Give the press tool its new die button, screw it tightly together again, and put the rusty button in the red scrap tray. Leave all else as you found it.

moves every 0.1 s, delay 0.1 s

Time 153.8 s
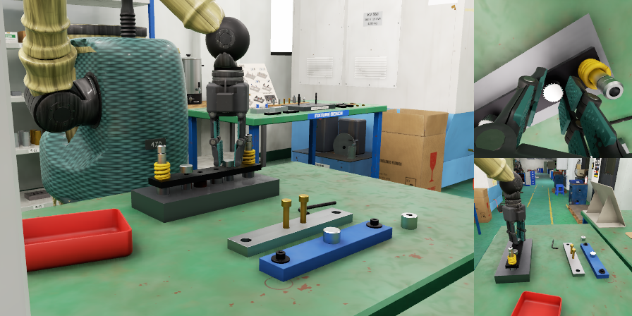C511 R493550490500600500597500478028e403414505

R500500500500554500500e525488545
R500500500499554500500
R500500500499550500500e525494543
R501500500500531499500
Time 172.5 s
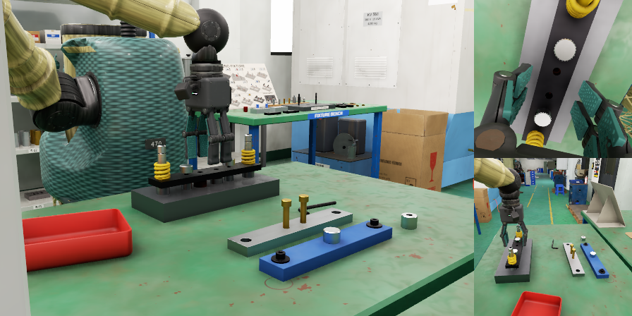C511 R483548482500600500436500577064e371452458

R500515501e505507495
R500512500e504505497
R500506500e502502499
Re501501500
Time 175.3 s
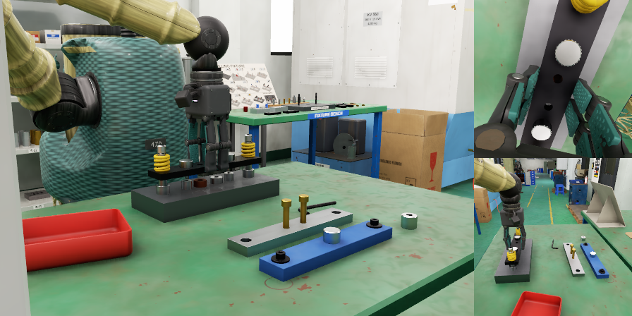C511 R483550482500600500436500577046e372453457

hold
R500495501
hold
hold
hold
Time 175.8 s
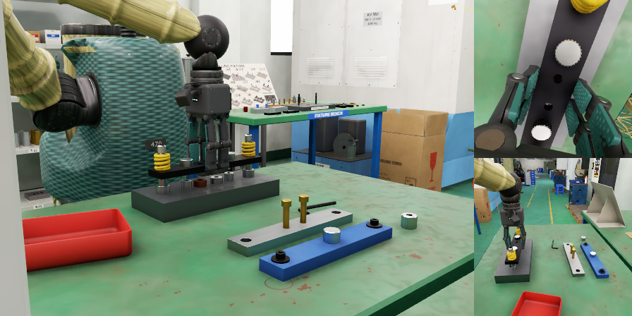C511 R483550482500600500436500577046e372452457

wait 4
R500488501
R500478501e496497503
R500469502
R500464501
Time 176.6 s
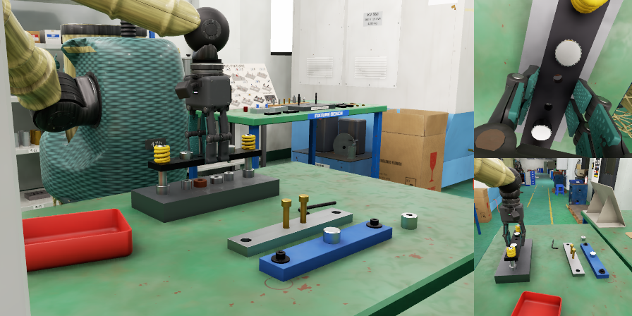C511 R483545482500600500436500577046e371452458

R501461501
R501461499e494492507
R504465490
R507472477
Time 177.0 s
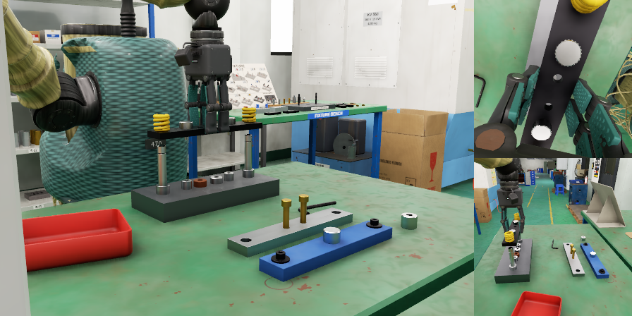C511 R484530481500600500436500577046e368448461

R510490466500500500500
R512508460e510513490
R513521459e512518486
R512525459
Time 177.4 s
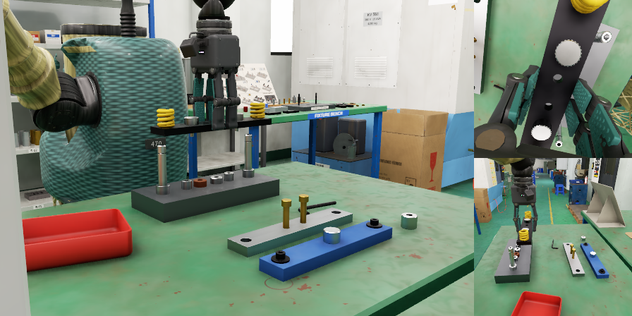C511 R488529466500600501436499577046e369450459

R511526461
R511526463
R511528466499500500500e514520487
R510530470
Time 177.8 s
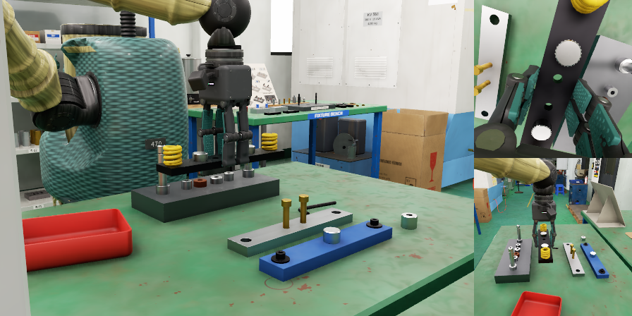C511 R493542449500600501436499577046e375458454

R506532480
R502531491
R501527498
R500522500e504511494
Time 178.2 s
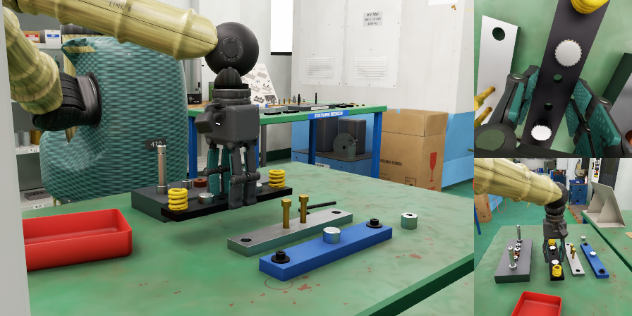C511 R496558441500600500436500577046e380465449

R500515501
R500509501
R500505502
R500505502
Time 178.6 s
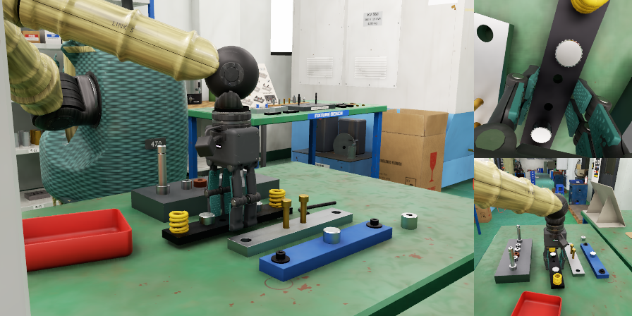C511 R496565441500600500436500577046e382469447

hold
R499499501
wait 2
R500497501
R500500501500499500514
hold
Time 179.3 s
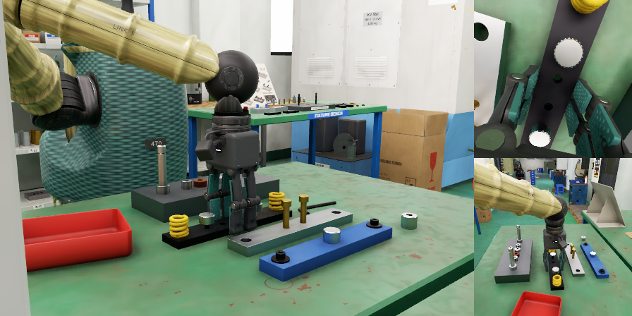C511 R496566441500600500436500577046e382469447

R500499500
hold
R500498500
R500490501
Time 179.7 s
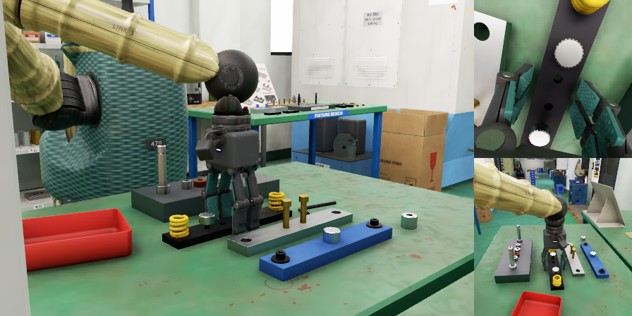C511 R496566441500600500435500576060e382469447

R500478501500500500482
R499464503e493487507
R497457509e489484509
R490466525e485483510
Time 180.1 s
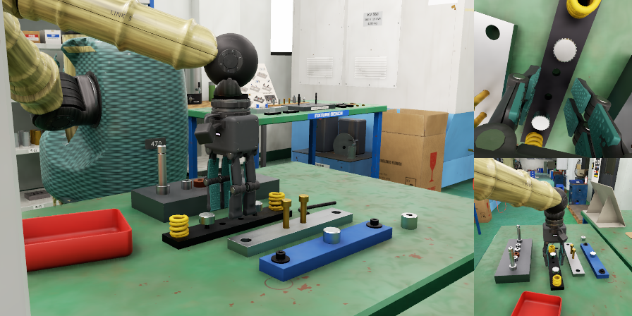C511 R495558442500600500435500576042e380466449

R483481541e482484510
R479492550500501501500e482486509
R478495551e483487509
R479497549e485488509
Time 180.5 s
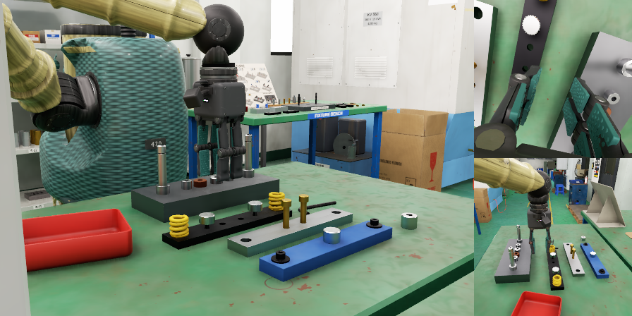C511 R489548457500600499436501577042e373459453

R481498546e487490508
R485499537e491493505
R490499525
R495500512
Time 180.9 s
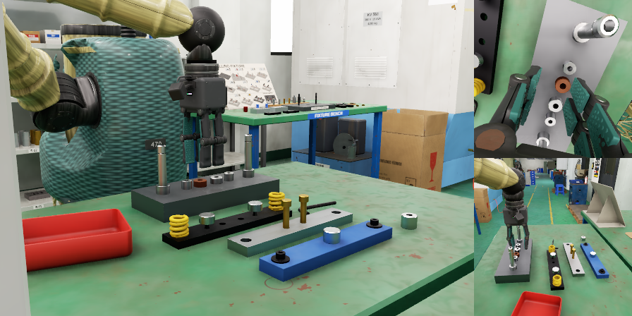C511 R481546476500600499436501577042e367454456

R499501504501500500500
hold
hold
hold
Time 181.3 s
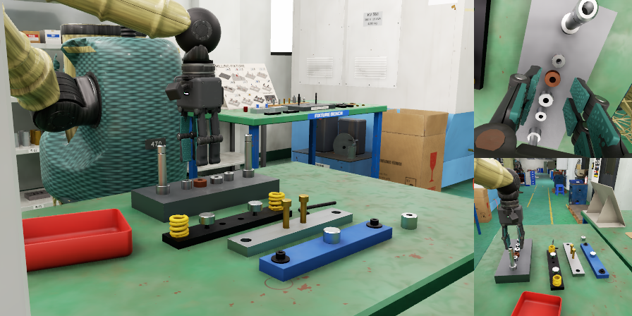C511 R479547479500600500436500577042e366454457

hold
R500507499500500500496
R500515499
R500520500
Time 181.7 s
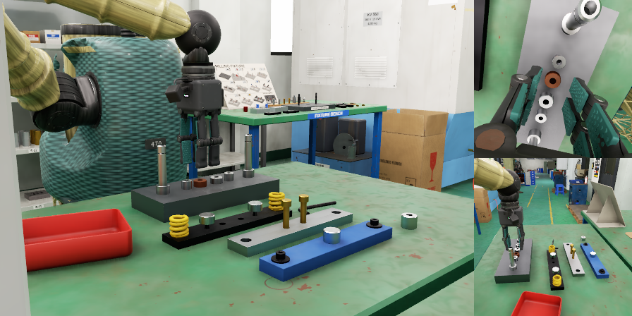C511 R479548478500600500436500577038e367454457

R500521500
R500517500
R500512501e503506496
R500506501
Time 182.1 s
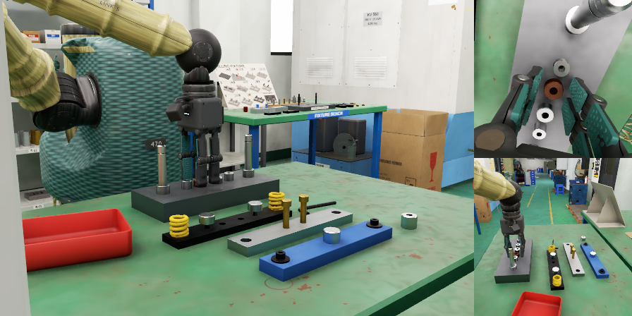C511 R480556478500600500436500577038e369456455

hold
R500500500
R500500501500500500462
hold
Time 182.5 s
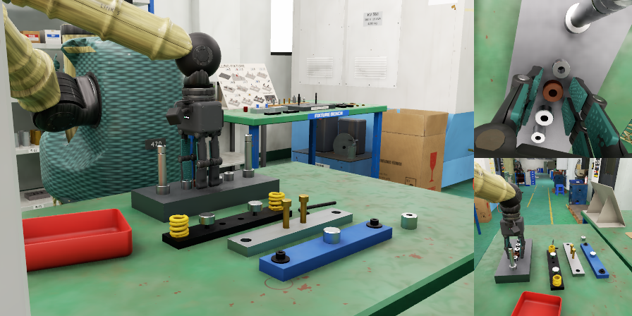C511 R479558478500600500436500577038e369457454

hold
hold
hold
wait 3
R500489500
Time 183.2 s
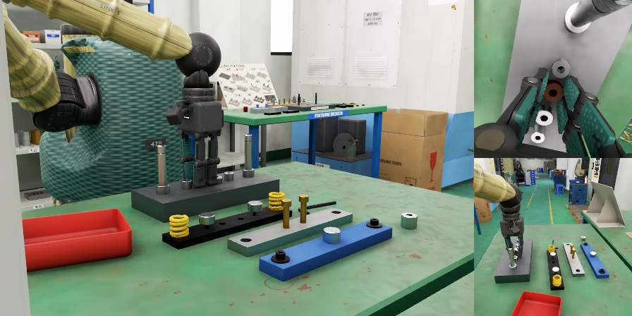C511 R479558479500600500436500577023e370457454

R500477499
R499464498e488490508
R496457495e484490509
R490454486e476493508
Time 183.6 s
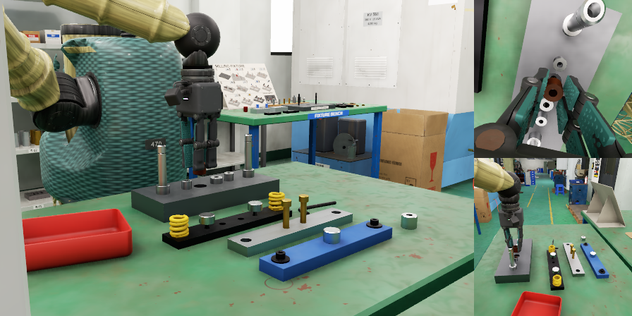C511 R479546478500600500436500577023e366454456

R484454477e471496507
R479459471e469500506
R477466467e470504505
R474483461e470512501
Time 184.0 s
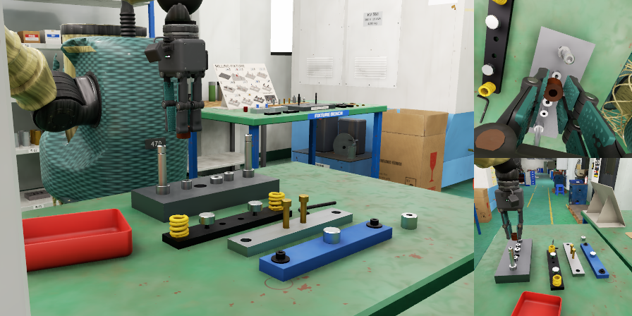C511 R472528467501600500436500577023e354453459

R470500457e470518497
R469515456e471522494
R470523457e474524493
R472527459e476525494
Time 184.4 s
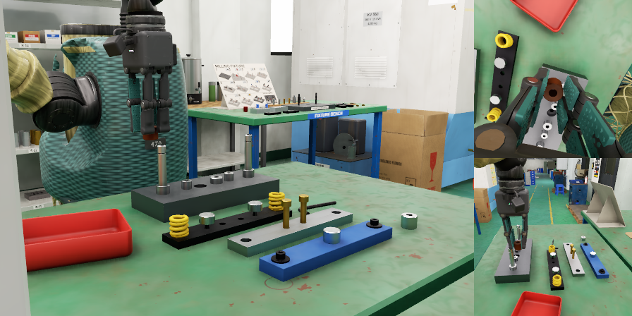C511 R459529449500600501436500577023e341460459

R472528459e478525495
R472528460e479524496
R472528460e480524496
R473527461
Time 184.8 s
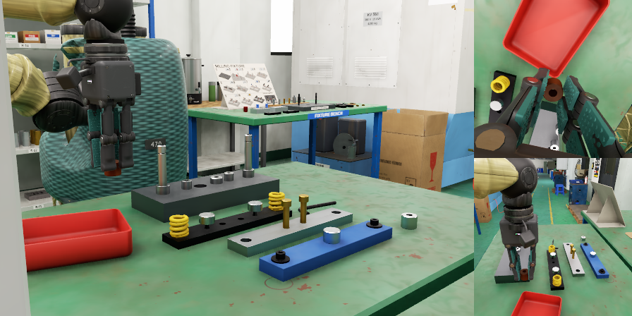C511 R447540432500600501436500577023e331471456

R475525464
R480520473
R487514482
R494506491
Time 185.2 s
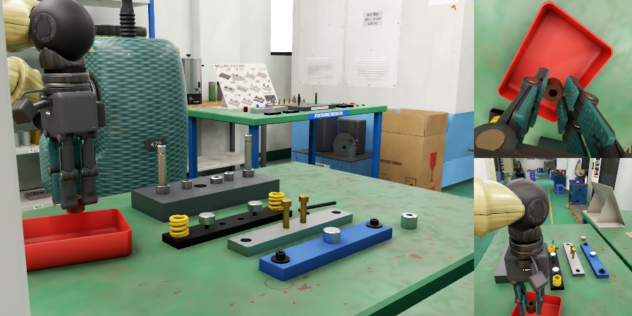C511 R437550418500600501436500577023e324479456

hold
R500500500
hold
hold
hold
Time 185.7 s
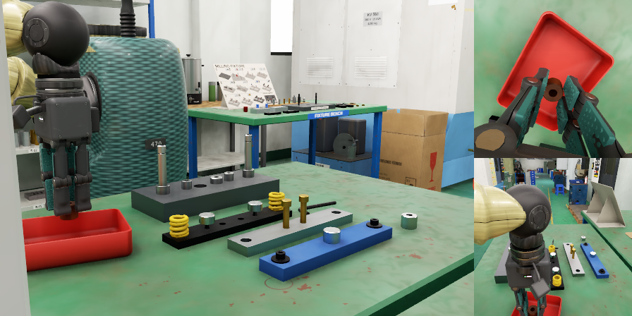C511 R436551416500600500436500577023e323480455

R500506501
R500513502e500507497
R500520501e500509496
R500522501e501508496
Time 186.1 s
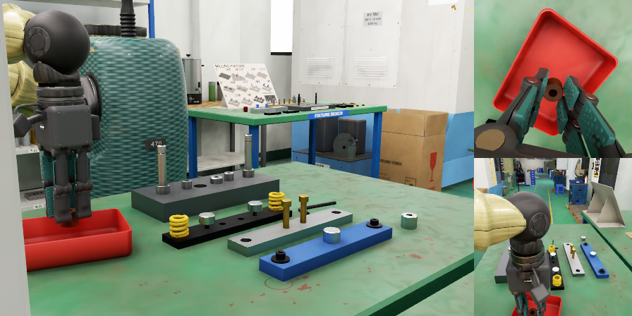C511 R436555417500600500436500577023e323481455

R500518501e501506497
R500512501e501504498
R500508500e501503499
R501506500e501502499
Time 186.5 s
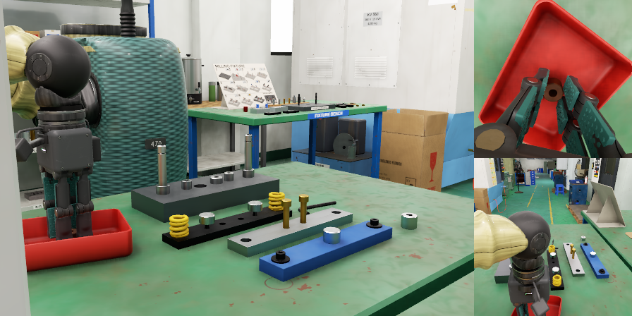C511 R436562417500600500436500577023e324483454

R501503501
hold
hold
R500501500
R500500500500500500513
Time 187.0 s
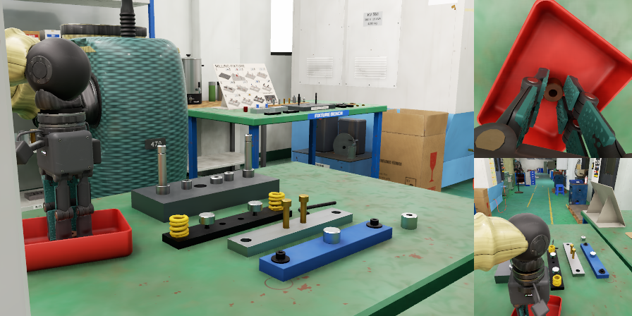C511 R436563417500600500436500577023e324484453

R500499500
hold
hold
R501498501
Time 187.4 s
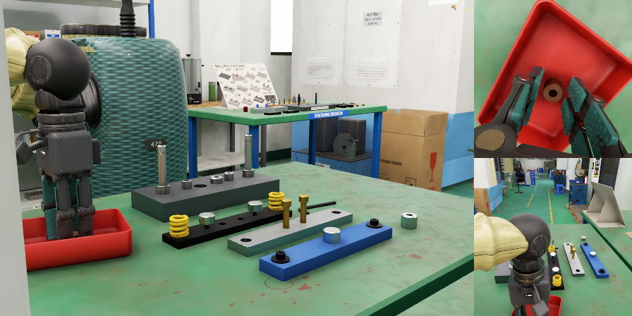C511 R436563417500600500436500577036e324484454

R501490501
R502479501500500500520
R511470502
R522468504e519484498
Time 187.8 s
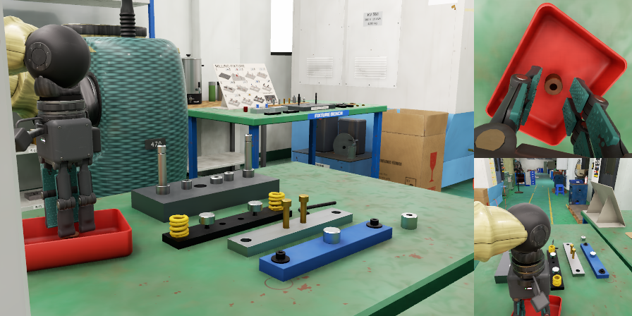C511 R437557417500600500436500577050e324482454

R537478508e532482494
R548490510e544481491
R554495511e550482490
R554495511e550485491
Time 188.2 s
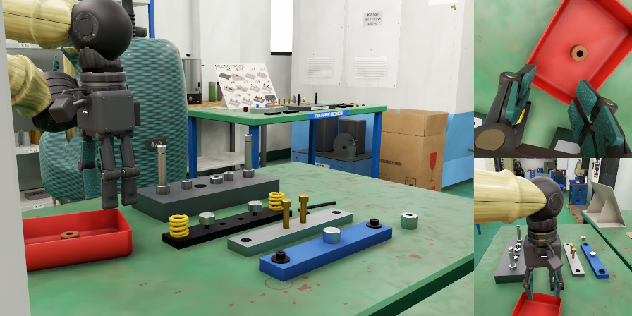C511 R454549420500600500436500577056e336474452

R553495511e550487493
R554495511e550489495
R554495511e550491497
R554495511e550493498
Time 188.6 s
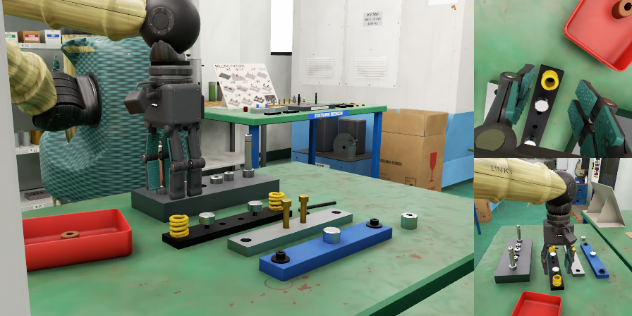C511 R477547425499600500436499577056e359468449

R553495510e550494500
R553496510e550495501
R554497511e550497503
R554497511e550499504
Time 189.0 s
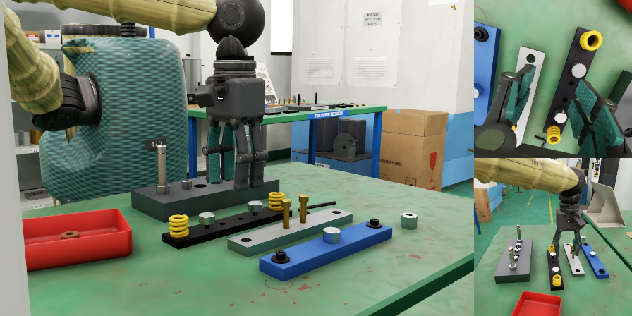C511 R500545429499600501436499577056e381465449

R553499511e550502505
R553499510e550504507
R553501510e551506509
R553501511e551507510
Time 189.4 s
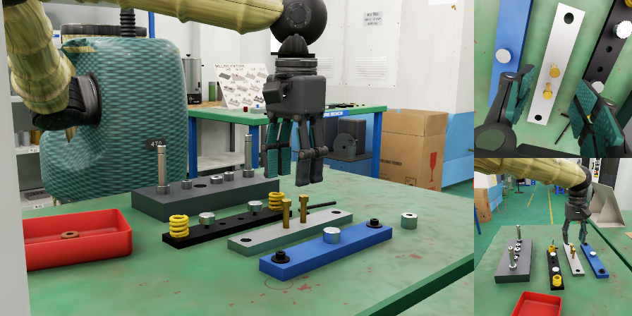C511 R523544434499600501436499577056e403466451

R553504511e551510511
R553506510e551513513
R552510509e551515515
R552512510e550518516
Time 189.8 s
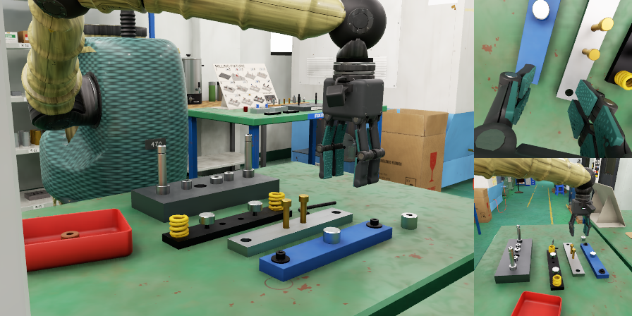C511 R546546438499600501436499577056e426470457

R549513510e548520517
R545513508e544520518
R534509506e533516515
R523506504e522511510
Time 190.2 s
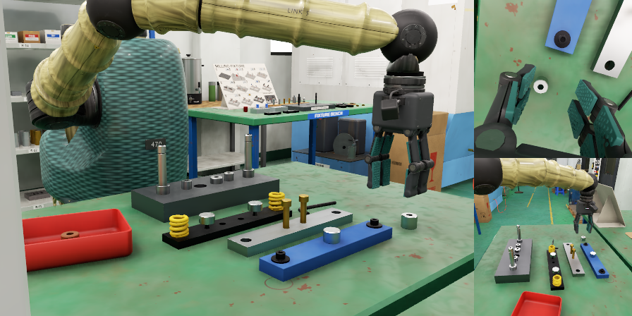C511 R566552443499600501436498577056e447479464

R511502501e510505505
Re502501501
hold
R499500500499500500500
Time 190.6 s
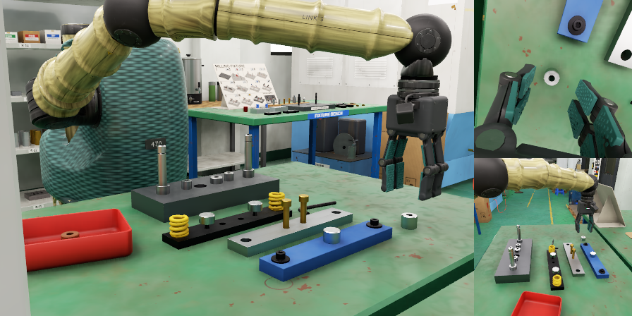C511 R571553443500600501436499577056e454482467

R500501500499500500484
R500507499
R500514497
R500520497
